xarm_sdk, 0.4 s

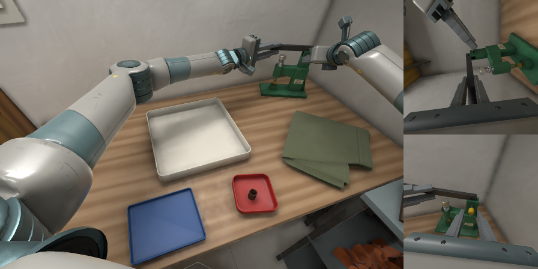R 963 -97 189, 81 25 -52, 29 -96 0, 38. L 969 45 213, 78 -63 -1, 0 1 -100, 21. Base. Head 22 47. Camera 132 30 539, 63 26 -74, 38 -93 0
right.set_servo_cartesian([963.3, -97.3, 188.9, -179.7, -58.4, 16.5])
right.set_gripper_position(250)
left.set_servo_cartesian([968.5, 45.5, 213.2, -90.3, 0.2, -129.1])
left.set_gripper_position(136)
base.move(0.0, 0.0, 0.0)
head.move(22.3, 47.0)

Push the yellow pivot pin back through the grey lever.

right.set_servo_cartesian([964.7, -97.1, 188.7, -179.7, -58.3, 16.0])
right.set_gripper_position(0)
left.set_servo_cartesian([967.6, 44.4, 206.5, -89.9, -0.1, -129.2])
left.set_gripper_position(2)
base.move(0.1, 0.0, 0.0)
